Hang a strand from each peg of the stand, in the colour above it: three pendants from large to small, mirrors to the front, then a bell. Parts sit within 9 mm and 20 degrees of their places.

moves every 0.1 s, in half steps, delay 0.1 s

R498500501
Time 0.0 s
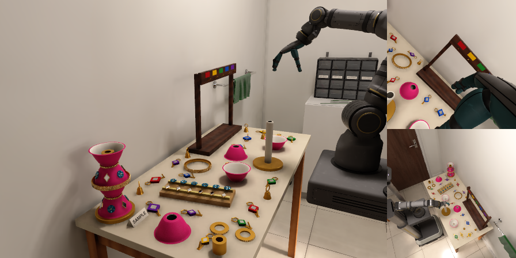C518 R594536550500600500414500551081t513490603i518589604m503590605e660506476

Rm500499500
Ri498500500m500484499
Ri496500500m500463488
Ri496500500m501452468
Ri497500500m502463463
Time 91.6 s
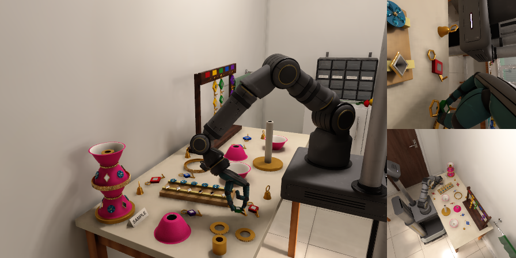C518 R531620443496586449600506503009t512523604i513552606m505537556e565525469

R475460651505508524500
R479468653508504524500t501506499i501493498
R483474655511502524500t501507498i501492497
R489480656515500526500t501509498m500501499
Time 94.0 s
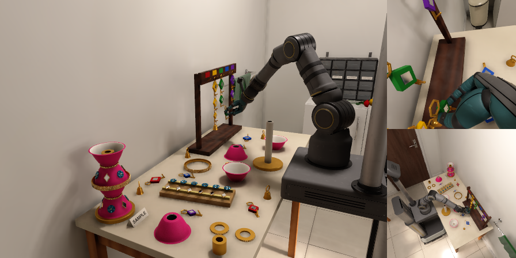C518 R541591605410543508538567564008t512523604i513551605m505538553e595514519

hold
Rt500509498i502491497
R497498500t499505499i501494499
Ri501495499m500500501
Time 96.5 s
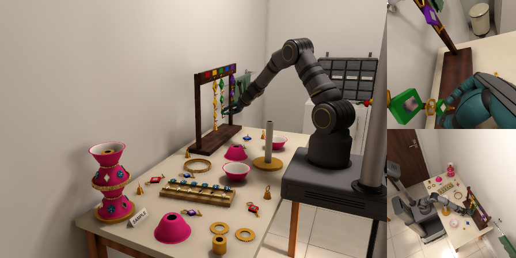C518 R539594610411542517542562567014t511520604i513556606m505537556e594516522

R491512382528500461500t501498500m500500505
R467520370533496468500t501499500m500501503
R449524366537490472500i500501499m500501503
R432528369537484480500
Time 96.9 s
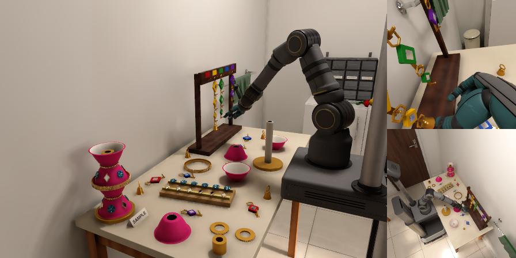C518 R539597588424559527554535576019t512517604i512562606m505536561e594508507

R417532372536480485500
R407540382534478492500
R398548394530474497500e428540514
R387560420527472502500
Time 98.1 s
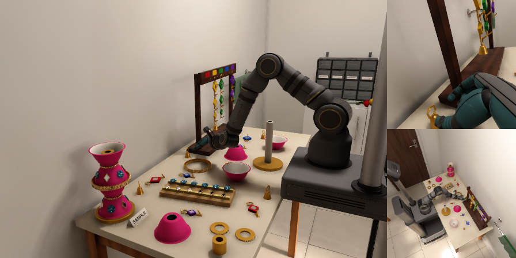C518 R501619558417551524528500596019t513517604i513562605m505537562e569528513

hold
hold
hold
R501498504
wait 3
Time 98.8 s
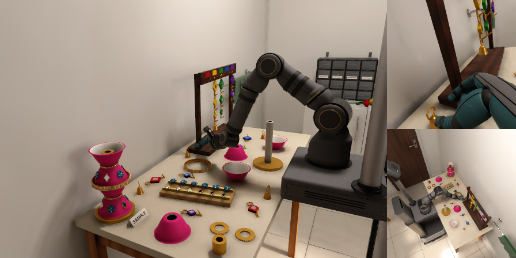C518 R501619558418551524528500596019t513517604i513562605m505537562e569528513

R500500500
hold
R490514503
R468538507
R454554509
R457552510
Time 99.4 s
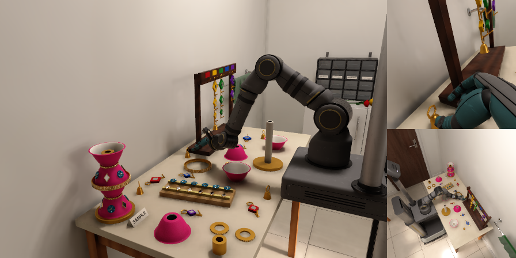C518 R498622559417551524528500596019t513517604i513562605m505537562e565534514

R470536507t500505500i500496500
R486518505
R494506502t500505500
R498500501499500498500t500504500i500496500
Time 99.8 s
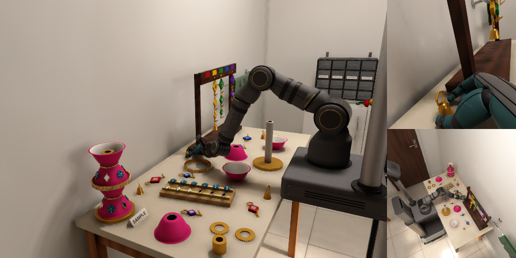C518 R493628560418551524528500596014t513521604i513559605m505537562e563539515

Rt500504500i500496500
Rt500504500i500496500
Rt500504500i500496500
Rt500501500i500499500
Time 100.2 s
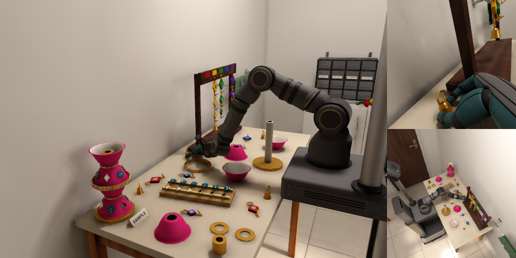C518 R492628560418552524528500596008t513525605i513555605m505537562e563539515

Rt500504499i501496499
Rt500508497i501492497m500500497
R500492500498504501500t501510497i502490497
R500478500496508501500i501491497
R510460493492514503500t501510497i501490497m500500497
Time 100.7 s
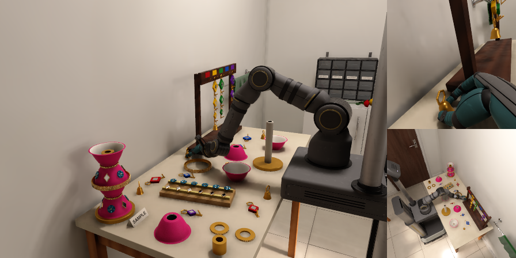C518 R492628560418552525529500596006t513526604i513554605m505537559e563538514

R524442482490516503500
R552432473490518503500i501491498m500500497
R583426470490518503500
R607432490488520504500m500500498
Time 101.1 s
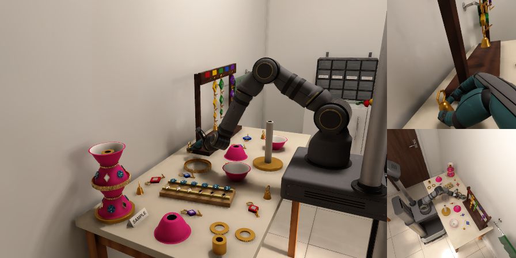C518 R498618557420552529538507592006t513527604i513554605m506537556e569526511

R617442523488520504500
R610454560487520502500i502490497m500500498
R597464590488520501500
R585472606493516500500
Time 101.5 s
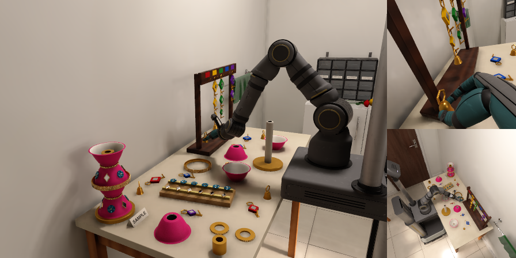C518 R517608561422553535548514586006t513527604i513554605m506537554e582515509

R575478616502506499500m500501498
R568482621509496496500
R567484622514488495500
R564486622516484495500
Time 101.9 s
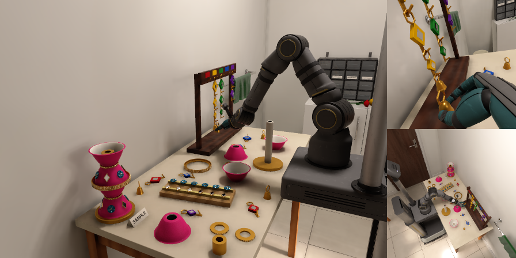C518 R531604582424553538551513585007t513527604i513554605m506538552e588514514

R561488622516484495500
R548494614515484496500
R529502596512486496500
R512508566509488498500
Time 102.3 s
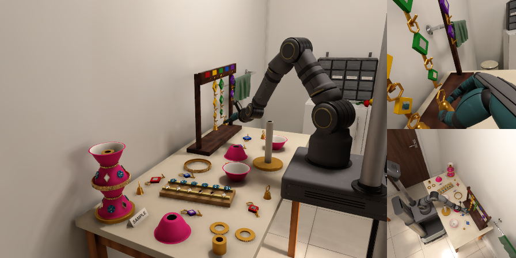C518 R540603603422552535543503590007t513527604i513554605m506538552e594518524

R501506534
hold
R498500501
hold
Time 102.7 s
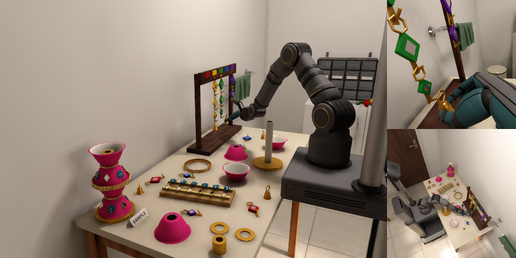C518 R541603609421551533539500592007t513527604i513554605m506538552e594521527

hold
hold
hold
R499500498
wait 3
R491504504499508498500
R480508507496514498500
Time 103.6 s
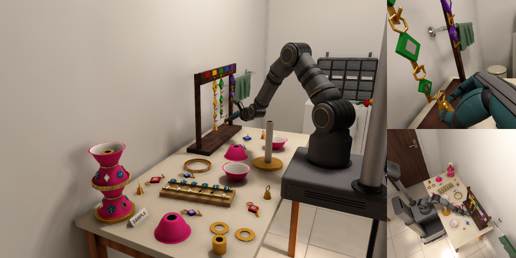C518 R541604609421551533539500592007t513527604i513554605m506538552e594521527

R471514512
R471518514
R477518512
R485514506
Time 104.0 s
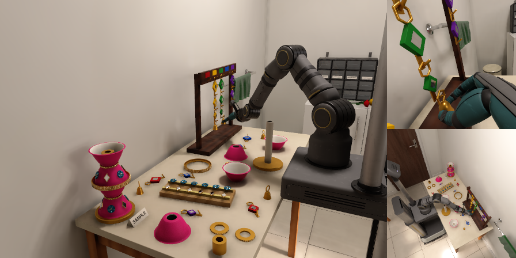C518 R537606611423552537544501590007t513527604i513554605m506538552e589524528

R492508503
hold
hold
hold
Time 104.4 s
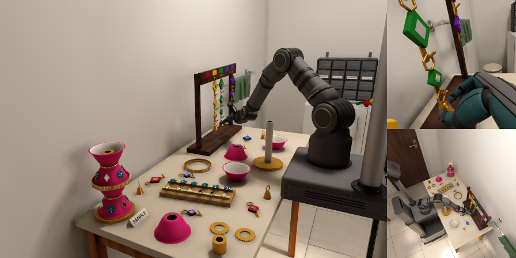C518 R535608612423552537544501590007t513527604i513554605m506538552e588525528

R500502500t502507499i501492498
Rt500502499i500497499
R500502500t500499500i500501500
R502500499i500502500
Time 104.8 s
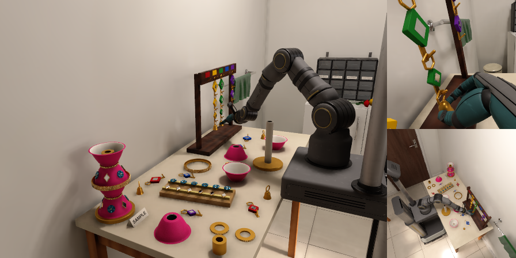C518 R535608612423552537544501590008t513526604i513554605m506538552e588525529

R512494493499500496500t499499500i500502500
R521484484499500486500t500498500i500502500
R527474462500492473500t500494500i500505500m500500502
R523470438500482460500t500496500i500502500m500499505
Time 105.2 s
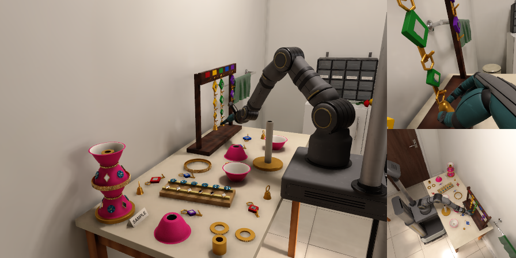C518 R538607610426556537544499590011t513524604i513557605m506538552e589522525

R506474408504464449500t500492500i500507500
R483480388508448444500t500489500i500509500m500500505
R461490377509436446500m500500505
R445498374510430450500m500500505
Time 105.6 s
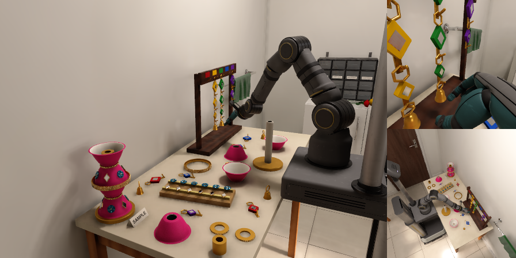C518 R539603596437573526526488596021t513517604i513563605m506537557e590514516

R430510370511428454500
R419518371512428459500
R408524374512432463500
R403528380510434467500
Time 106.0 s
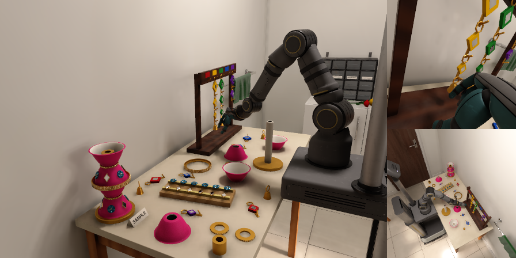C518 R529605573454588509479480596029t513510604i513568605m506537562e590509507

R396532385511436472500
R390534390510438473500
R387536392509440476500
R385536396510442477500
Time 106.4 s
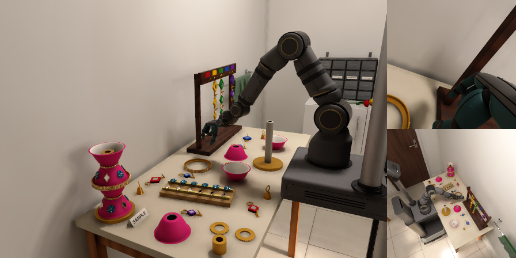C518 R511611552470595500441481578030t513510604i513568605m506537562e583511504

R383534397510444480500
R382530399508446481500
R380524400508450484500
R380518400506452485500
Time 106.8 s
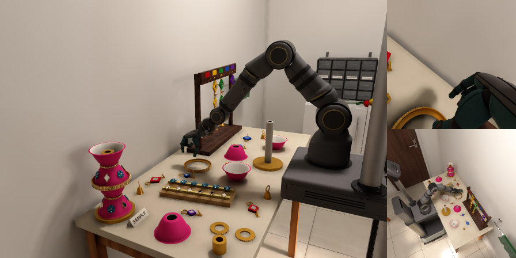C518 R491617533484599498415487552030t513510604i513568605m506537562e572519501

R382510396506454488500
R388504394506456488500
R409502408506462491500
R432502426502470493500
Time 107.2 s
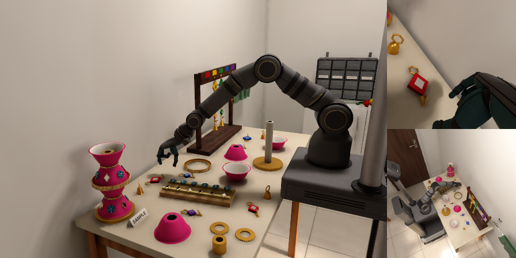C518 R470619515494600499403494525030t513510604i513568605m506537562e562529498

R462502456500482497500
hold
hold
hold
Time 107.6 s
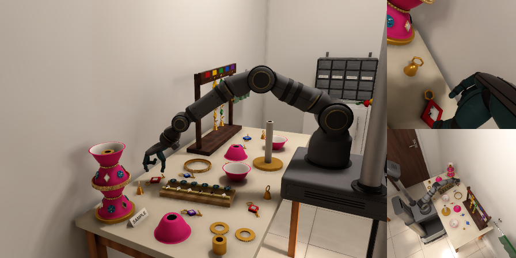C518 R461620505498600500401498511030t513510604i513568605m506537562e557536496

hold
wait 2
R502496503
hold
hold
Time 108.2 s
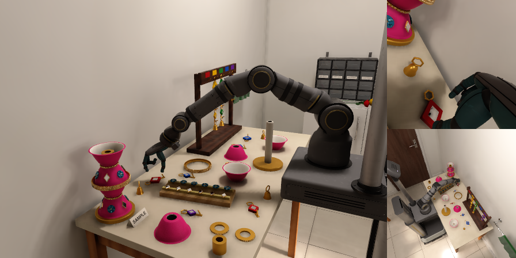C518 R461620505497600500401497511030t513510604i513568605m506537562e557536496

hold
R498526501
R497548502502498499500
R497556502
R500544503t500504500i500497500
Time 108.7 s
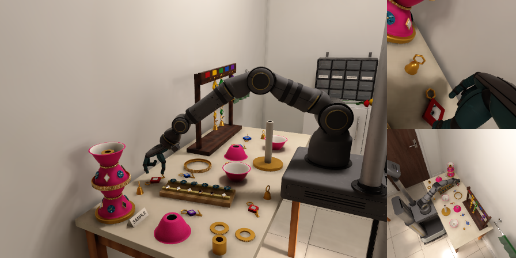C518 R461623505497600500401497511030t513510604i513568605m506537562e556538497

R501526502t500506500i500495500
hold
Rt500505500i500495500
Ri500495500
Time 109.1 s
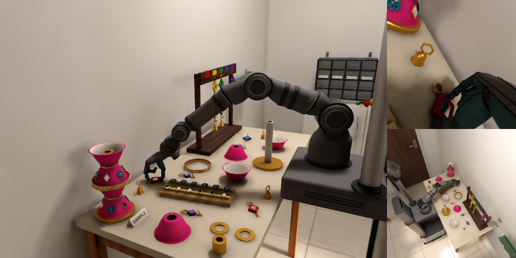C518 R461629505498600501401498510024t513514604i513564605m506537562e554542497

Rt500504500
R498502501t500504500i500495500
Rt500502500i500498500
Rt500507499i500495499m500500499
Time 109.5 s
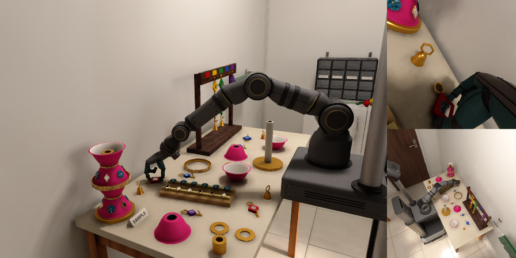C518 R461629505498600501401498510021t513515605i513560605m506537562e554542497

R501502502t501512498i501491498m500500497
R501500502
R501488502499504506500t501513498i501490498m500500497
R502470503496508511500m500500497
R513444508490516523500i501489498
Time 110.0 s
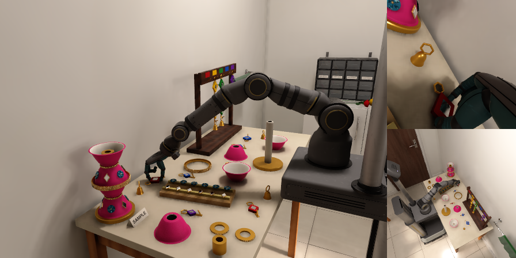C518 R461629505497600501401497511019t513516604i513559605m506537559e555542497

R528426517484524535500m500500497
R547416532480536550500
R562414546479546558500
R574416559481550564500i501488497m500500498
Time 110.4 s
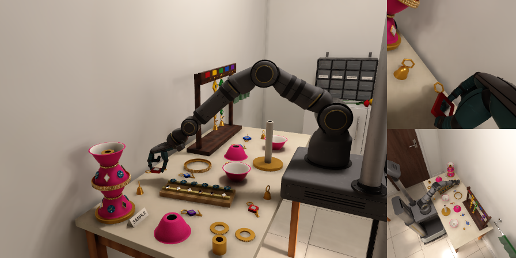C518 R464618508478597494405480525019t513517604i513559606m506537556e561530498

R582420569485550566500
R588426577489548566500
R590428583492546563500i502489497m500501498
R593428590494544559500
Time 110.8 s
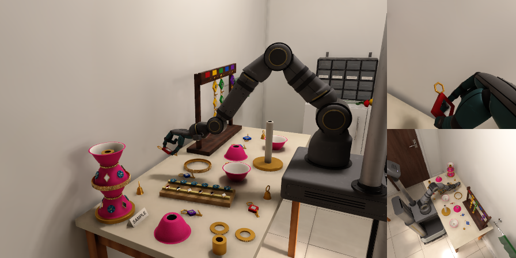C518 R478601521436577499436448556019t513516605i512559605m506537554e574517501

R594428595498542557500
R594428599499540556500
R593428600501536554500
R590426600501534552500
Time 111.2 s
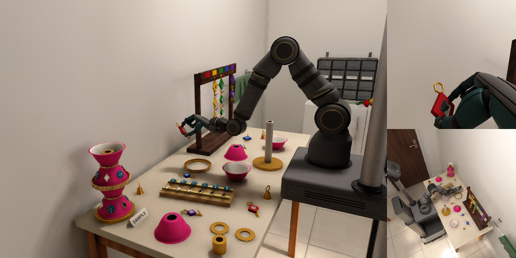C518 R492589535417555514468434568019t513516605i513559605m506538552e578515503

R588424601502532549500
R586422598502530549500
R584418599502528546500
R582414596502526543500
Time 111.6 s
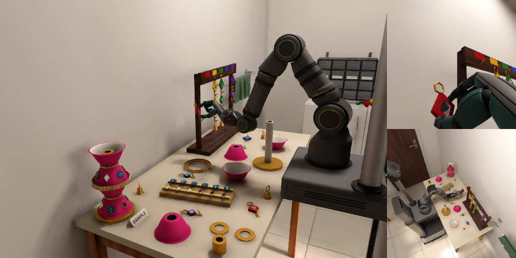C518 R508575554409528532503429571019t513516605i513559605m506538552e582513506

R575414594503524540500
R558426584502520536500
R536444568500514527500
R517466542500508517500
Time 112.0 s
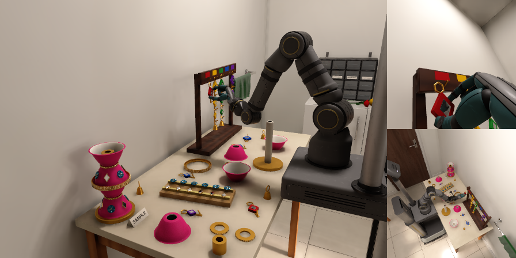C518 R522559570411504545531433567019t513516605i513559605m506538552e588511508

hold
hold
R500500500500502500500
R500500500t499512498
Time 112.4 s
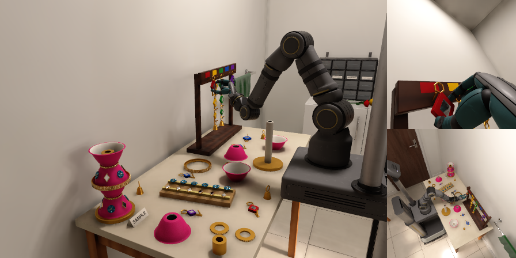C518 R524555576412497548538435566019t513516605i513559605m506538552e588511509

hold
R497500502
R490504510502498499500
R480508517503496498500
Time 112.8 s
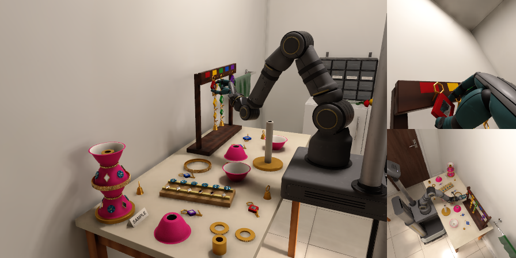C518 R524555576413498549539435566019t511516605i513559605m506538552e588511509

R476514521
R474516519t502512498
R480516513
R488512507
